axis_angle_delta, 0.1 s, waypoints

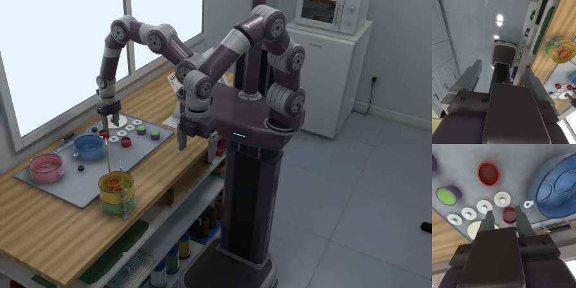R 95 -599 84, 0 1 -100, 98 -19 0, 47. L 409 57 387, 0 0 -100, 0 -100 0, 94. Base. Camera 1352 652 1174, -72 -41 -56, -51 86 4

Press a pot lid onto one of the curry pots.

right position: -0.1 0.0 -1.1; rotation: -0.08 -0.05 -1.00 0.6; gripper: 3.2
left position: 0.0 0.0 0.0
base: 0.0 0.0 0.0
